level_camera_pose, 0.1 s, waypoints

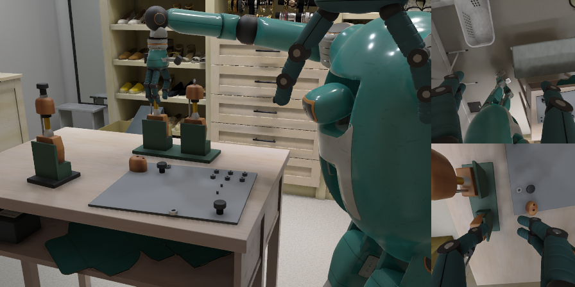R -175 250 1251, 0 100 0, -36 0 -93, 48, tips 0 -33 146, 12 32 147, -12 32 147. L 142 85 417, 1 100 0, -87 1 49, 126, tips 0 75 145, 12 -74 147, -12 -74 147. Base. Camera 466, 0 31 95, 100 0 0
R456562563500600500464500407048t500500500i500500500m500500500 L535521354501600500413501549126t500500500i500500500m500500500 B500500500

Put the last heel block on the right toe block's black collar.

R449575553500600500463500407048 L535521354500600500413500549126
